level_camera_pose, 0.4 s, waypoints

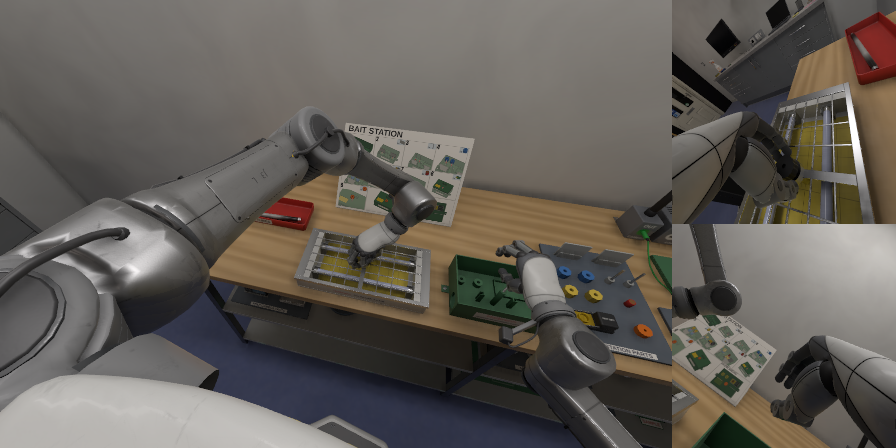R 386 547 356, 7 71 70, 7 -71 71, 25, tips 15 30 134, 26 71 136, 7 71 136, -11 44 71. L 84 680 457, -1 100 -1, 93 1 37, 36, tips 14 -24 134, 26 -76 135, 7 -76 135, -11 -44 69. Base. Head 24 49. Camera 760, 0 75 66, 100 0 0
R596637339507571570507429571025t500500500i500500500m500500500r500500500 L521670364499600499593501537036t500500500i500500500m500500500r500500500 B500500500 E500500

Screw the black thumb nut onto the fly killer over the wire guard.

R596637339507571570507429571024t500500499r500500499 L521670364500600499532501595035t500499500i500501500r500500502
